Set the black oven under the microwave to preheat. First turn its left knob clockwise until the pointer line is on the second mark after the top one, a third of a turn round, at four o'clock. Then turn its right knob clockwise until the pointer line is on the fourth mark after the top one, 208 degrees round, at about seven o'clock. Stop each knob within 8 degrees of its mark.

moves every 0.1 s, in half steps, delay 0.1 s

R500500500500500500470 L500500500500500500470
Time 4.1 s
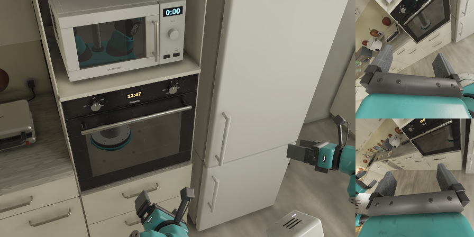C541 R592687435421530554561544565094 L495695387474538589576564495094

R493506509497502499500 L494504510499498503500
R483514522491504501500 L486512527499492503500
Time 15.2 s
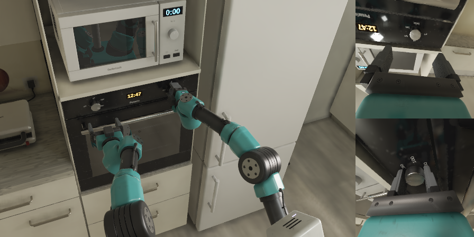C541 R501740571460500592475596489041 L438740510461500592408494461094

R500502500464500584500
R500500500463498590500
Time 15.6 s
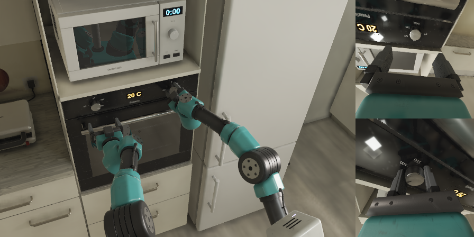C541 R501740571460500592425558468041 L438740510461500592408494461094

R500500500458498594500
R500500500461498595500
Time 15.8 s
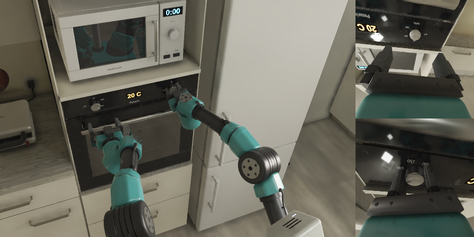C541 R501741571461500592410523462041 L438740510461500592408494461094

R500500500461498595500
R500500500460498593500
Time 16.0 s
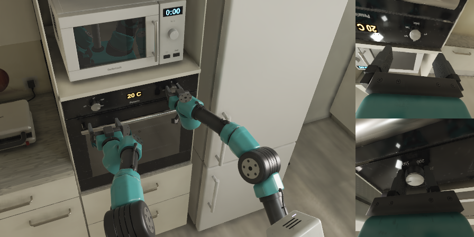C541 R501741571461500592409484461041 L438740510461500592408494461094

R500500500460498593500
R501500502460498593500
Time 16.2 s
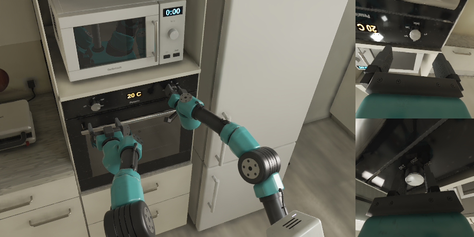C541 R501740571461500592421449466041 L438740510461500592408494461094

R501500502461498595500
R501500502461498595500
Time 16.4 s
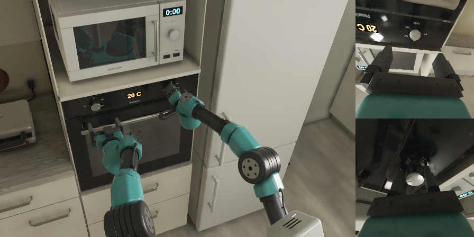C541 R501740571461500592444420477041 L438740510461500592408494461094

R501500502461498595500
R501502502461498595500
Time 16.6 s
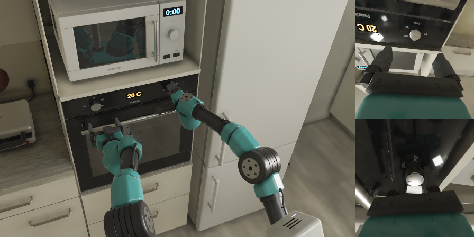C541 R501740571460500592475404490041 L438740510461500592408494461094

R501502502463500590500
R501502502466500583500
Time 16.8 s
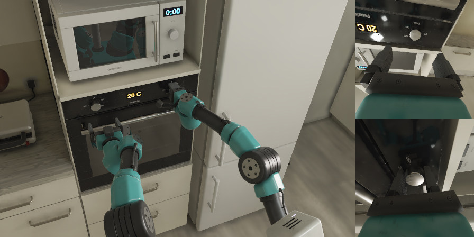C541 R501740571460500592510401505041 L438740510461500592408494461094

R501502502472500566500
R501502502481500546500
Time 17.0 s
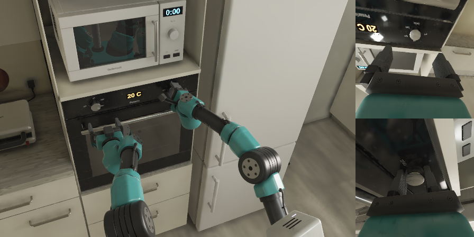C541 R501740571460500592538409517041 L438740510461500592408494461094

R501502502489500528500
hold
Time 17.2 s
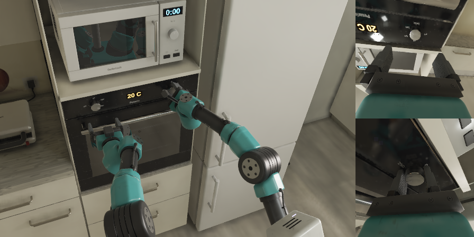C541 R501740571460500592551417522041 L438740510461500592408494461094

hold
R500500500500500500500
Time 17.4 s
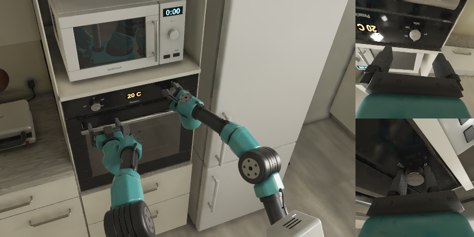C541 R501740571460500592553419523041 L438740510461500592408494461094

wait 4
R500500500500500500500
hold
hold
hold
R500500500500500500513
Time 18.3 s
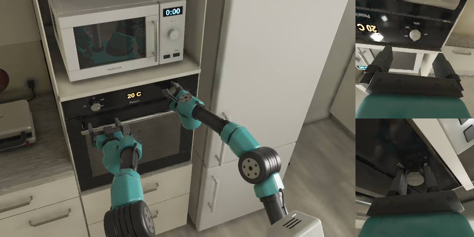C541 R501740571460500592554419523041 L438740510461500592408494461094

hold
hold
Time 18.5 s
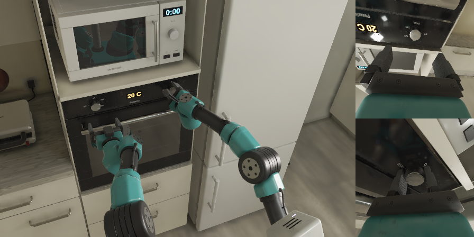C541 R501740571460500592554419523046 L438740510461500592408494461094

hold
R502500496502500499540
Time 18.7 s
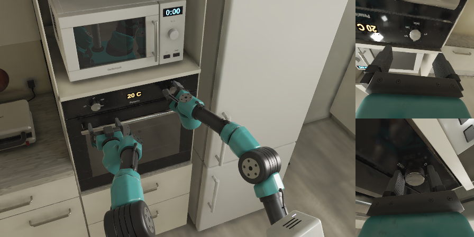C541 R501740571460500592554419523054 L438740510461500592408494461094

R507502484501500497500
R515502470
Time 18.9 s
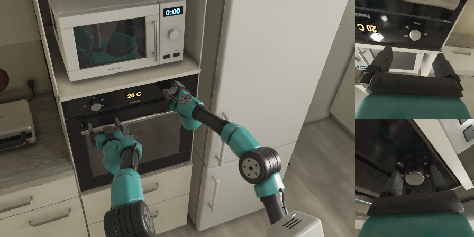C541 R502740570460499592553418523067 L438740510461500592408494461094

R523500452
R526500438
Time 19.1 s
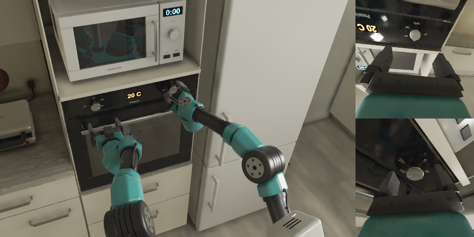C541 R504741566460500592553418523085 L438740510461500592408494461094

R530498429
R531500426
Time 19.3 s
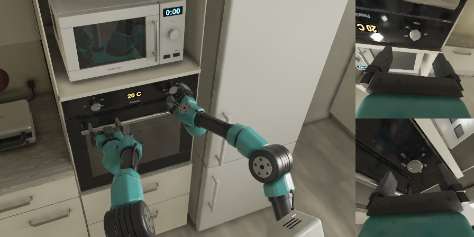C541 R507741559460500592553418523094 L438740510461500592408494461094

R531500431
R525502441
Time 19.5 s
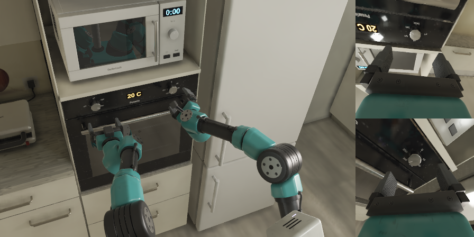C541 R510740551460500592553418523094 L438740510461500592408494461094

R518500457
R511500472
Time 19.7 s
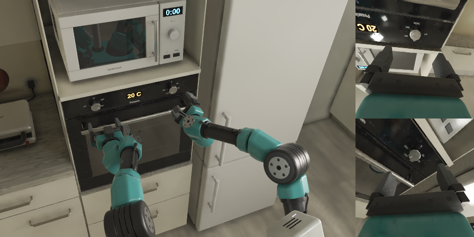C541 R513741545460500592553418523094 L438740510461500592408494461094

R506502487
hold
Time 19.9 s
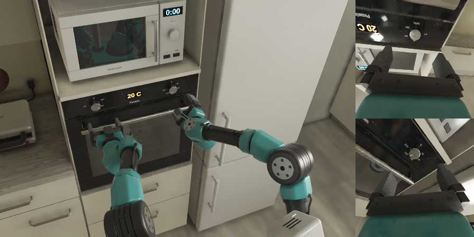C541 R514740542460500592553418523094 L438740510461500592408494461094

hold
hold
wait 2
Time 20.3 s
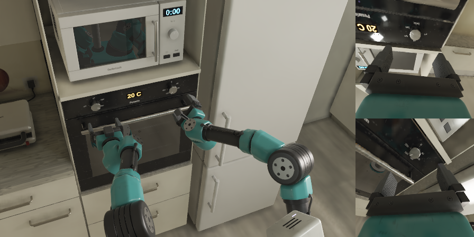C541 R514741542460500592553418523094 L438740510461500592408494461094

hold
hold
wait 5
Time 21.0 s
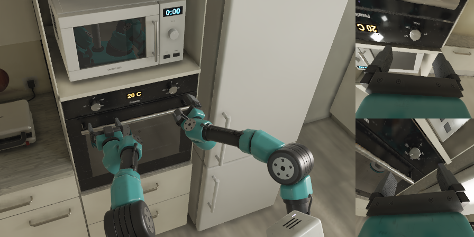C541 R514741542460500592553418523094 L438740510461500592408494461094

hold
hold
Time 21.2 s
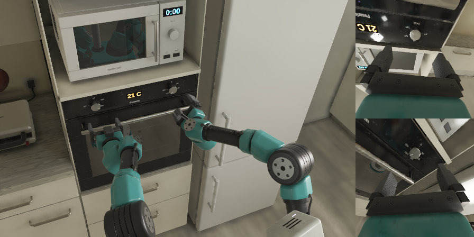C541 R514741542460500592553418523094 L438740510461500592408494461094

hold
hold
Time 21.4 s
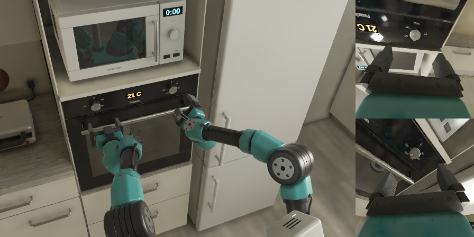C541 R514741542460500592553418523094 L438740510461500592408494461094

done
